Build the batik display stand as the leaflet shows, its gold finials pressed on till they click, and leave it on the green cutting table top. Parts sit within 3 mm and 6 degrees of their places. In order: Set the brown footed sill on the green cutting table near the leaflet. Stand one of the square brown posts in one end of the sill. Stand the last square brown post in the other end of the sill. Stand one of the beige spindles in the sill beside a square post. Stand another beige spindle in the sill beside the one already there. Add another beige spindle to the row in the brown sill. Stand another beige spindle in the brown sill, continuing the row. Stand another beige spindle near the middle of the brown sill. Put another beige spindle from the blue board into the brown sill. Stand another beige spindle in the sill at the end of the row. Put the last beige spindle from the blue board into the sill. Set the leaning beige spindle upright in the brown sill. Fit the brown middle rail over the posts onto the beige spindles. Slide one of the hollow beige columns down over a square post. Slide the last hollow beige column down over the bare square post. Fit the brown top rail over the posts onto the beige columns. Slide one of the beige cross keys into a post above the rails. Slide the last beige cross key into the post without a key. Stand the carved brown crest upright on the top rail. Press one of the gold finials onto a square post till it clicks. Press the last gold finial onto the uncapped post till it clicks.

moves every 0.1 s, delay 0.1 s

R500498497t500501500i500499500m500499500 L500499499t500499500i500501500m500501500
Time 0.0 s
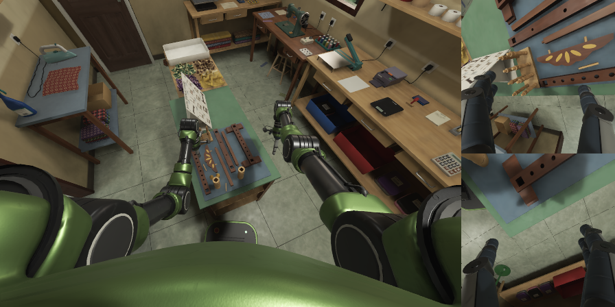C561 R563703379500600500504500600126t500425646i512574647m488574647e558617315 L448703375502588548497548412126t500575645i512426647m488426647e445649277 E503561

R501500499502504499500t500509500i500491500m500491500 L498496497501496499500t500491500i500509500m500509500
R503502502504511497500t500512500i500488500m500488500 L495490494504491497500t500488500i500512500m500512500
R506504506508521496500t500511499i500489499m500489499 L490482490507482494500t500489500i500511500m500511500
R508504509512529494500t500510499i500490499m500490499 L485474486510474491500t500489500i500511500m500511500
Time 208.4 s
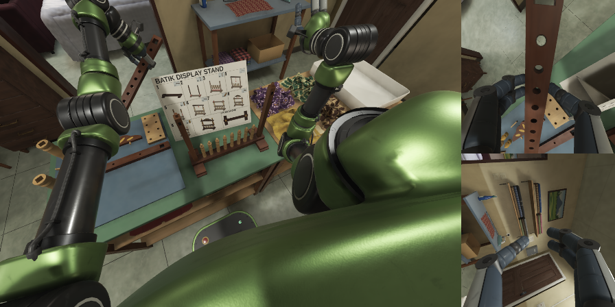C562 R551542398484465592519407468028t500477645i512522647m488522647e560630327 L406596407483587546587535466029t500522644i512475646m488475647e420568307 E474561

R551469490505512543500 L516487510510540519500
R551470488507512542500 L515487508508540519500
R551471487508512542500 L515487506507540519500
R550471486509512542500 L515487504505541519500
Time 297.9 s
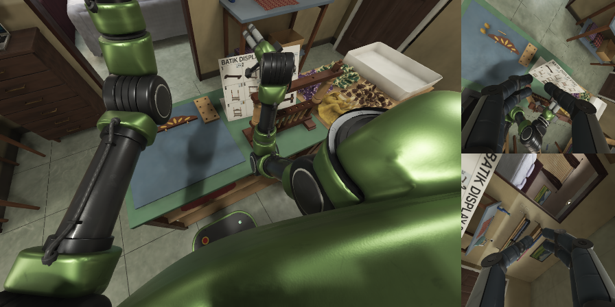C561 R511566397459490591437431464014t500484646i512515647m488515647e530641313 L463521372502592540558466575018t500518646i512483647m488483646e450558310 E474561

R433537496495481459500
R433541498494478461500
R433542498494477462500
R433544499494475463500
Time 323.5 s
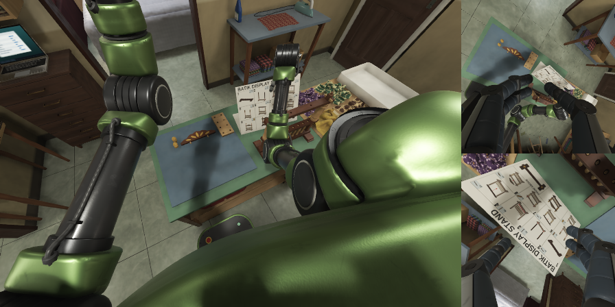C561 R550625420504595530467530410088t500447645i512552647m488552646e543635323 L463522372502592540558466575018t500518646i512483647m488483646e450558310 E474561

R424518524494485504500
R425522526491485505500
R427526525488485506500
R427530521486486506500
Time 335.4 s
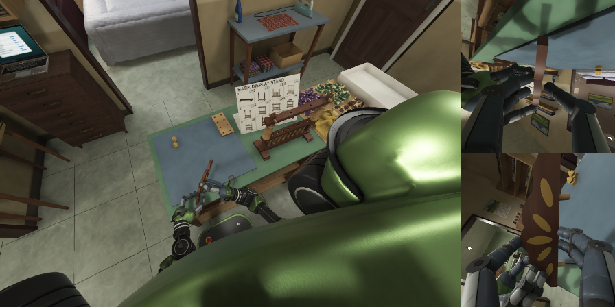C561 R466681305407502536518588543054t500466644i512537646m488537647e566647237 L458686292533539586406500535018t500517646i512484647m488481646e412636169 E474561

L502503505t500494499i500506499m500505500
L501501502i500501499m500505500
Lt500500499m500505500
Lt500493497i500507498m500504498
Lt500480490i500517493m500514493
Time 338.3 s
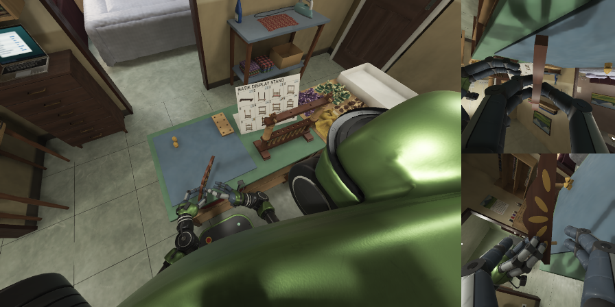C561 R477682299408505539526581552083t500450646i512550647m488550647e561643224 L463684299536536586408501539006t500511644i512487646m488487646e418640173 E474561

R499506492536503475500 L545461555509512496500
R497514485537501472500 L550450564509511494500t500469480i500528486m500525487
R499501499501500499500t500488501 L497501497499499500500
Rt500480501 L488507485496493501500
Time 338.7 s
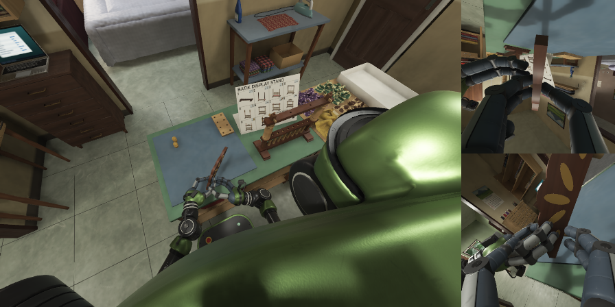C561 R478676303411503545535566566068t500464645i512550647m488550647e557641219 L473679311551527581416498554006t500511644i512487646m488487646e427645179 E474561

Rt500476500
Rt500485498
hold
Rt500497499 L499502500
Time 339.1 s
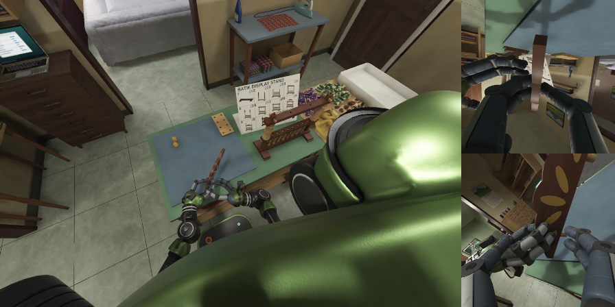C561 R477678301410505544536565567089t500443645i512550647m488550647e559641220 L470680307548528583414498551006t500510643i512487647m488487646e424643176 E474561

Rt500501500 L498502499
Rt500503501 L497502496498498501500
Rt500504501 L495502494497497501500
Rt500506501 L493503491497496501500
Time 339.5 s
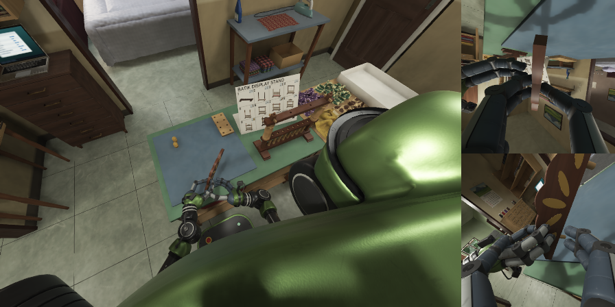C561 R477678301411505544537564567091t500442645i512550647m488550647e559641219 L470681307546530583413499549006t500510643i512487647m488487646e424643176 E474561

R500500500t500506501 L490505489496495501500
Rt500505500 L488507486496494501500
L486508483496494501500
L485509481496493501500
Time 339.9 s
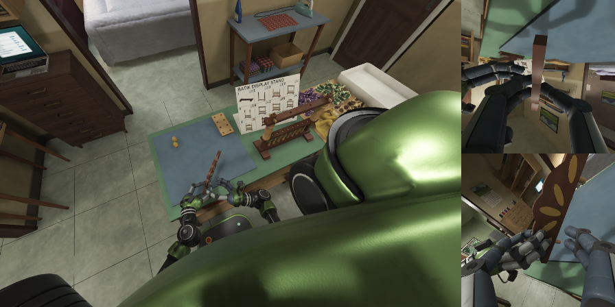C561 R477678301411505544537564567084t500448646i512550647m488550647e559641220 L467682303541534584410500544006t500510643i512487647m488487646e421642175 E474561

L484509481495493501500
L486508482495493501500
L489506487496494501500
L492504491
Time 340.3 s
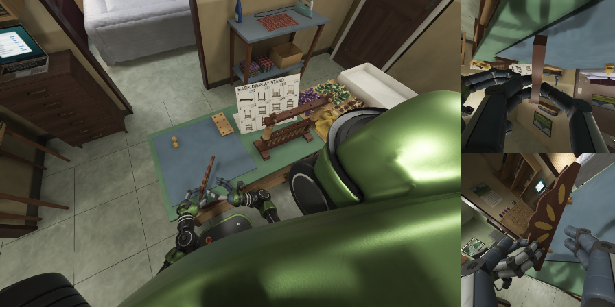C561 R477678301411505544537564567083t500450645i512550647m488550647e559641220 L462685297534539585407501537006t500510643i512487647m488487646e416639173 E474561

L496502495499498501500
L498501498
hold
hold
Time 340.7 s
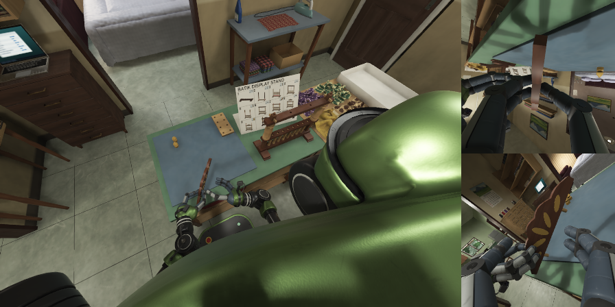C561 R477678301411505544537564567083t500450645i512550647m488550647e559641220 L460686295531541586406501534006t500510643i512487647m488487646e414638172 E474561

hold
R499494500498502495500
R499488499496503488500
R499482498494503477500
R501478499495502469500
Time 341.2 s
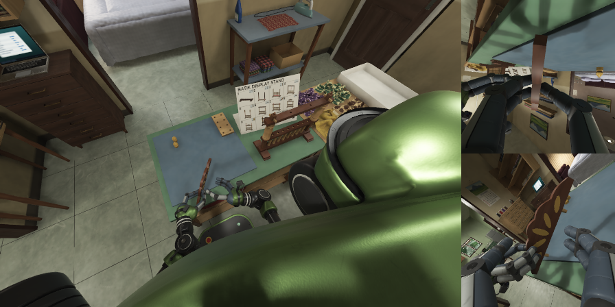C561 R477677301412510545541563566083t500450645i512550647m488550647e561639218 L459687295531541586406501534006t500510643i512487647m488487646e414638172 E474561

R504479500496499464500
R507483503498496463500
R512488507498492462500
R516493512497490460500 L501499502
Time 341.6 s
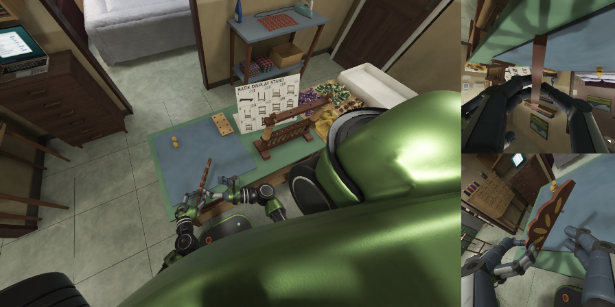C561 R478672300421543544561547564083t500450645i512550647m488550647e567633212 L459687295531541586406500534006t500510643i512487647m488487646e414638173 E474561

R524499522496490458500 L506495510499501501500
R531504532495491457500 L513489521497502503500
R541508544495497459500 L522482536495503505500
R548509553495503461500 L529476548493504507500
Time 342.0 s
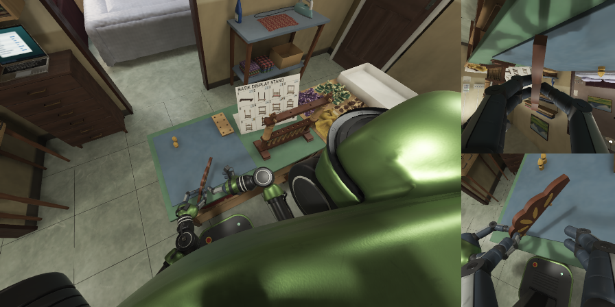C561 R484671306444575534568519571083t500450645i512550647m488550647e562641221 L461685297531543585406500535006t500510643i512487647m488487646e415640174 E474561

R554510557497511467500 L534471556492505507500
R557510557498518473500 L536468560491507508500
R561509553500522480500 L538466561490508508500
R564509548502525485500 L539464562490510509500
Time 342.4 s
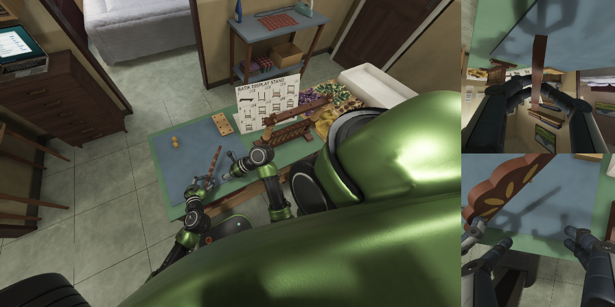C561 R501674323479592534576493564083t500450645i512550647m488550647e551650238 L471678314532552579408496539006t500510643i512487647m488487646e426649188 E474561

R568507543503525490500 L540463562489511509500
R571506537503524492500 L541462561488512510500
R574505531504522495500 L541461560487514510500
R576504526506521496500 L542460559486515510500
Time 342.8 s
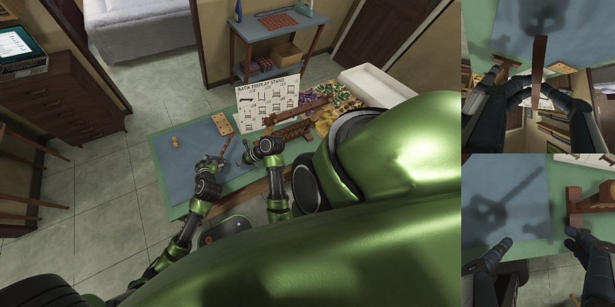C561 R523677338502592538589481541083t500450645i512550647m488550647e544652244 L483666334534565568414493550006t500510643i512487647m488487646e441655213 E474561

R578503522508522497500 L542459558486517510500
R579502519511525497500 L543458557486518510500
R578502518513528497500 L544457555486519510500
R574501518515530496500 L546457554486519510500
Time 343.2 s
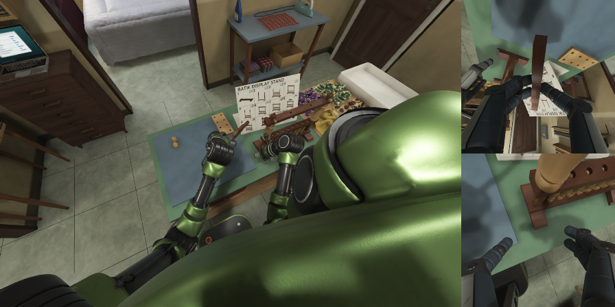C561 R548677347516589543596476516083t500450645i512550647m488550647e537653247 L497654353537578550425493566006t500510643i512487647m488487646e456650244 E474561

R562501516515528496500 L547459554486518509500
R548500512513523496500 L549460553487518508500
R529500506509515498500 L552463551489517507500
R514500502 L556465548493516506500
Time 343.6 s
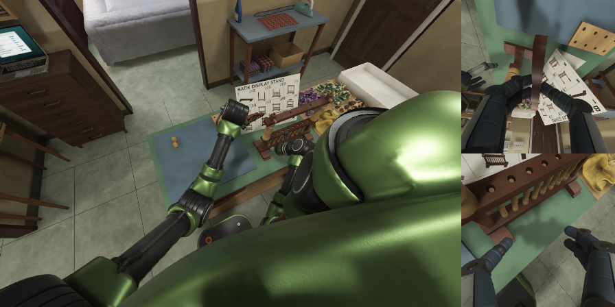C561 R570678352533581548594473482083t500450645i512550647m488550647e533653248 L512642371536589528441498581006t500510643i512487647m488487646e469632272 E474561

L560469543499514504500
L564471538506511502500
L568475530515506499500
L572477521521501495500
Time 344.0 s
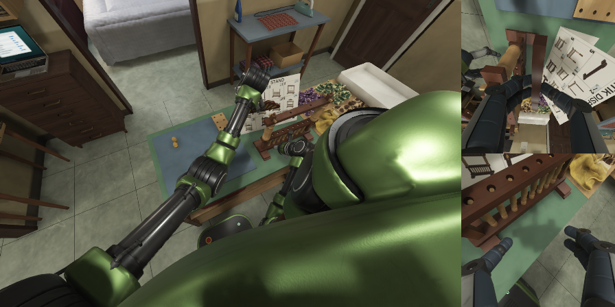C561 R574678353537579549593473474083t500450645i512550647m488550647e533653247 L531632386534592517456500590006t500510643i512487647m488487646e481608288 E474561

L574480507520500487500
L574483495512501481500
L562491487498503477500
L547500484485504478500
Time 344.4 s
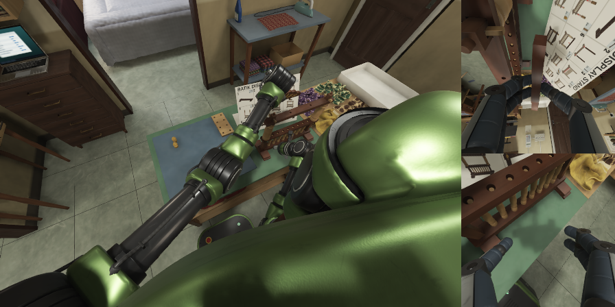C561 R573678353537579549593473474083t500450645i512550647m488550647e532653247 L554625392543584533457487589006t500510643i512487647m488486646e490600287 E474561

L528510488483504483500
L513517492486502490500
R499499499 L504515495493501495500
hold
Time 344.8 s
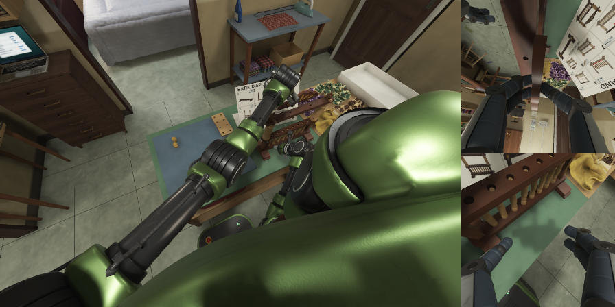C561 R573678353537579549593473475083t500450645i512550647m488550647e532653247 L567627388560578519460509591006t500510643i512487647m488487646e492592290 E474561

hold
hold
hold
hold
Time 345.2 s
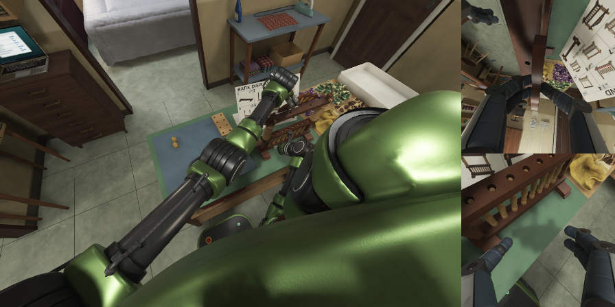C561 R573678353537579549593473474083t500450645i512550647m488550647e532653247 L567629388561577517460512591006t500510643i512487647m488487646e492591290 E474561

hold
hold
R499498498 L498498497
L498498496t500470482i500528485
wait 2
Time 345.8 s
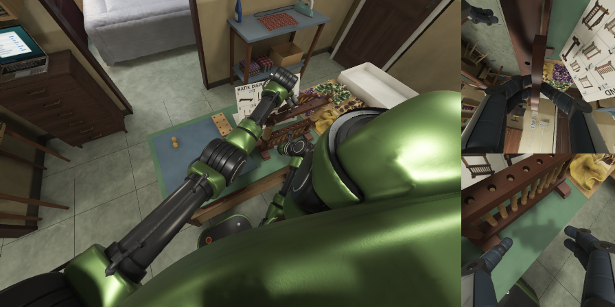C561 R573678353537579549593473474083t500450645i512550647m488550647e532653247 L567629387561577517460512591006t500510643i512487647m488487646e492592290 E474561

hold
L499498498
L499497498
L499495498
L499493498
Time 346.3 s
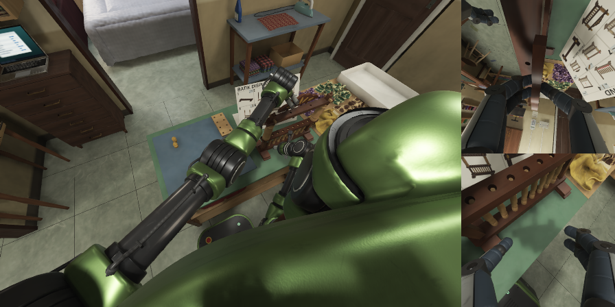C561 R573677353537579549593473475083t500450645i512550647m488550647e532653247 L567629387561577517460512591006t500510644i512487647m488487646e492593290 E474561

L499492499
L499492499
L499492498
L500494496
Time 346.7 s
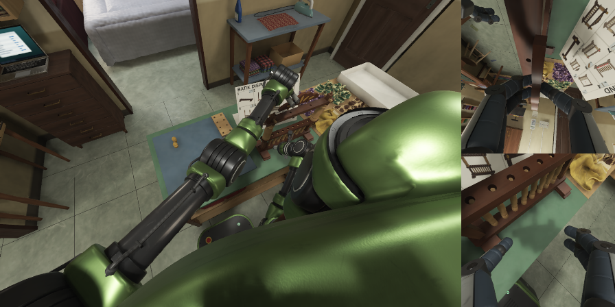C561 R573677353537579549593473475083t500450645i512550647m488550647e532653247 L567627387561577517460512591006t500510644i512487647m488487646e492592290 E474561

L501496494
L502498492501501499500
L503499492
L503499492502502499500
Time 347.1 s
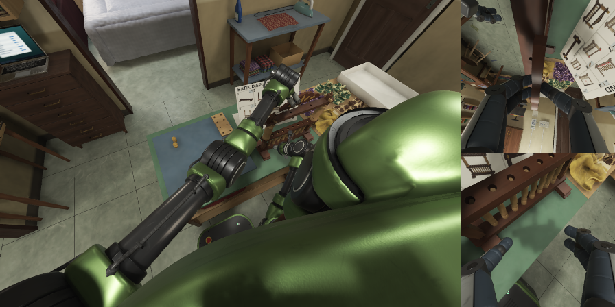C561 R573677353537579549593473475083t500450645i512550647m488550647e532653247 L568626386562577517461512591006t500510644i512487647m488487646e492593290 E474561

L503499492
L503499491502502500500
L503499491
L503498491502501499500
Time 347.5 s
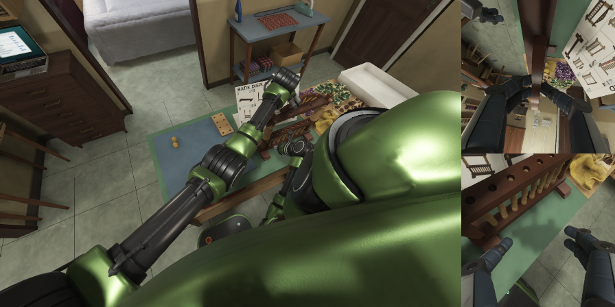C561 R573677353537579549593473475083t500450645i512550647m488550647e532653247 L569626384562577517462510592006t500510644i512487647m488487646e492596288 E474561

L502499492
L501501494
L500502496
L500503498
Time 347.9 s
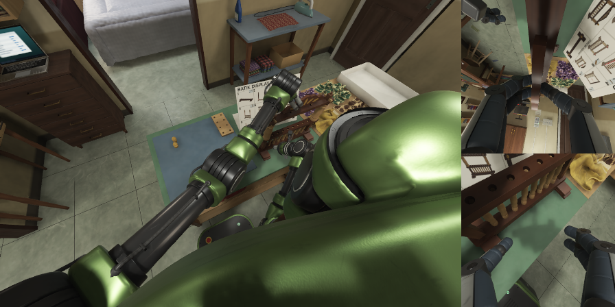C561 R573677353537579549593473475083t500450645i512550647m488550647e532653247 L570626382563576517463509592006t500510644i512487647m488487646e492599287 E474561

L500503498
L499504498
L499504498
L499505498
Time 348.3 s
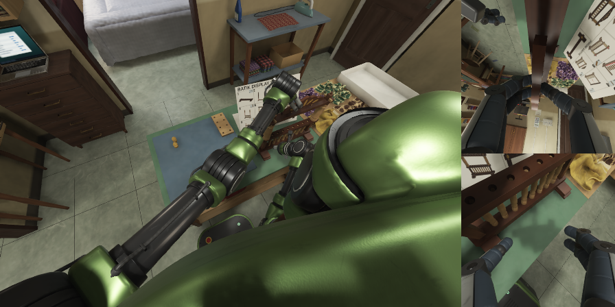C561 R573677353537579549593473475083t500450645i512550647m488550647e532653247 L570628382563576517463509592006t500510644i512487647m488487646e492600286 E474561

L499505498
L499506498
L499505498
hold
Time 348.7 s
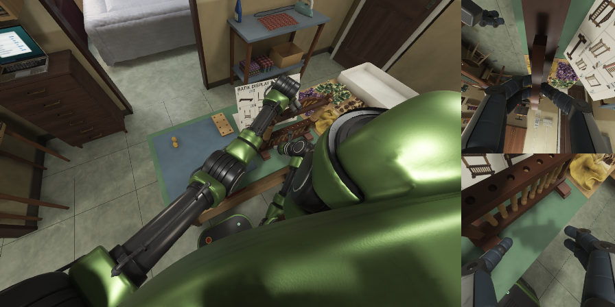C561 R573677353537579549593473475083t500450645i512550647m488550647e532653247 L570630382563576517463509592006t500510644i512487647m488487646e492600286 E474561

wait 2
Lt500473484i500526487m500524488
L498498498t500487494i500512495m500511496
Lt500501500i500499500m500499500
L497496498t500502500i500498500m500498500
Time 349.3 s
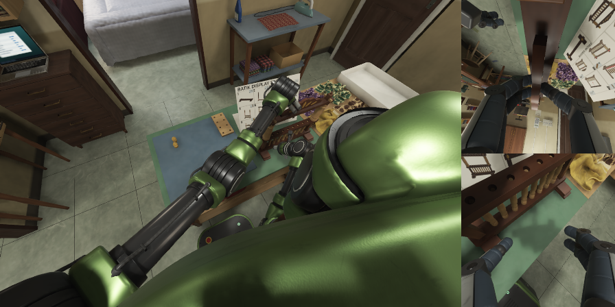C561 R573677353537579549593473475083t500450645i512550647m488550647e532653247 L570631382563576517463509592007t500511644i512486647m488486647e492601286 E474561

L492489496t500503500i500498500m500498500
L485481495500501501500t500503500i500497500m500497500
L478474494499502503500t500510501i500491500m500491500
L473471496498504506500t500519501i500483500m500483500
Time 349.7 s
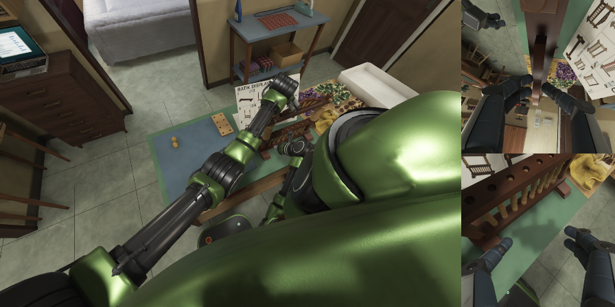C561 R573677353537579549593473475083t500450645i512550647m488550647e532653247 L567627381563576517463509593015t500515644i512483647m488482647e491602286 E474561

L464475507500506513500t500520501i500483500m500483500
L453482520502506520500
L441496528506500520500i500494499
L434509528507493516500t500503500
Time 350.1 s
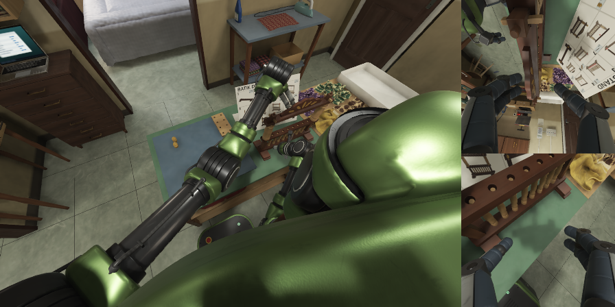C561 R573677353537579549593473475083t500450645i512550647m488550647e532653247 L555620385551585514468504594052t500535645i512466647m488465647e489600289 E474561

L429522521506488510500
L427527513503486507500
R499499498 L425531505499486505500
L426533501496486505500
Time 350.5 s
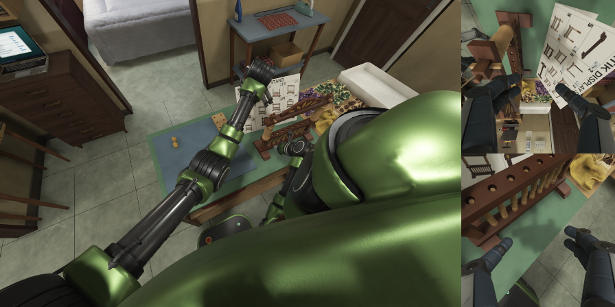C561 R573677353537579549593473475083t500450645i512550647m488550647e532653247 L532627392538589524456494590055t500537645i512464646m488464647e482605290 E474561

L427534497493487504500
L427534496492487505500
L426534494491487505500
L426534492491487506500
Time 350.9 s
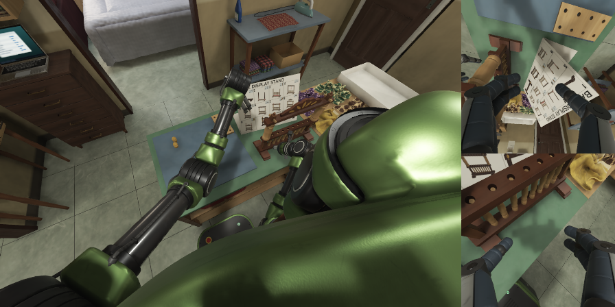C561 R573678353537579549593473475083t500450645i512550647m488550647e533653247 L508638391530593523444498583056t500537645i512464646m488464647e472615288 E474561

L426533491492487506500
L427533490492488506500
L427532490492488507500
L427533489492488507500
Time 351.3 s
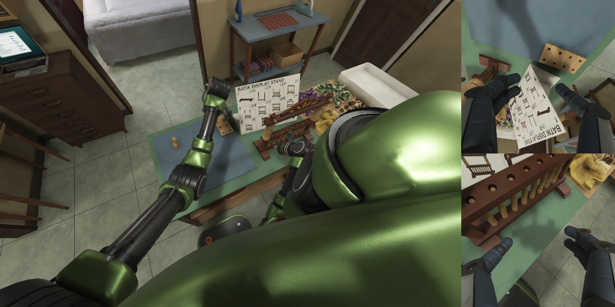C561 R573677353537579549593473475083t500450645i512550647m488550647e533653247 L484650388522596518432502574056t500537645i512464646m488464647e463621286 E474561

L426532489492488507500
L426533488493488507500
L426532488493488508500
L426533487494488508500
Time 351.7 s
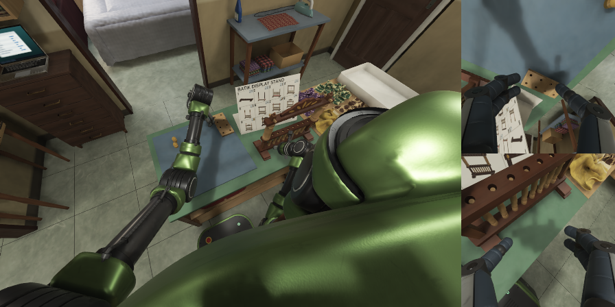C561 R573678353537579549593473475083t500450645i512550647m488550647e533653247 L459661385512599511423502564056t500537645i512464646m488464647e454625284 E474561

L427532488494489508500
L427533487495489507500
L427533487495489507500
L428534487496489506500
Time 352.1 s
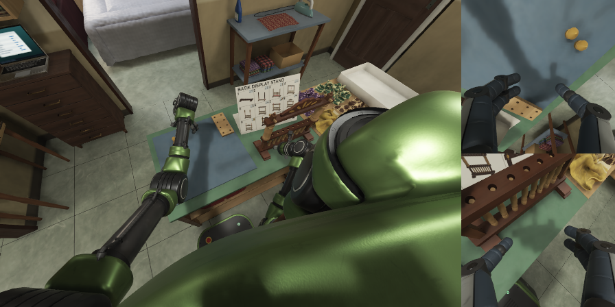C561 R574677353537579549593473475083t500450645i512550647m488550647e533653247 L436672381503600505415500553056t500537645i512464646m488464647e447627283 E474561

L431536487496490505500
L438539488497490503500
L455538490498492500500
L474534493499495498500
